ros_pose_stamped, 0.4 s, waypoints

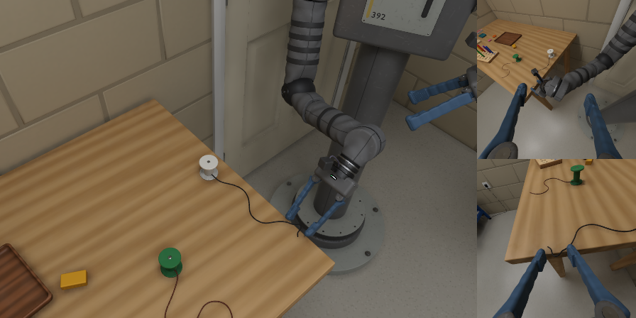R 581 -91 11, 67 -37 -64, -48 -88 0, 46. L 394 74 290, 15 -74 -65, -96 4 -27, 124. Camera 1180 -79 915, -62 -19 -76, -33 94 4
right_pose: {position: {x: 0.5806, y: -0.0911, z: 0.0112}, orientation: {x: 0.878, y: -0.224, z: 0.410, w: 0.104}}
right_gripper: {position: 0.0462}
left_pose: {position: {x: 0.3937, y: 0.0743, z: 0.2900}, orientation: {x: 0.588, y: -0.694, z: 0.365, w: 0.198}}
left_gripper: {position: 0.1240}

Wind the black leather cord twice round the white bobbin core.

right_pose: {position: {x: 0.5827, y: -0.0924, z: 0.0090}, orientation: {x: 0.879, y: -0.225, z: 0.407, w: 0.102}}
right_gripper: {position: 0.0004}
left_pose: {position: {x: 0.3941, y: 0.0742, z: 0.2898}, orientation: {x: 0.588, y: -0.694, z: 0.365, w: 0.198}}
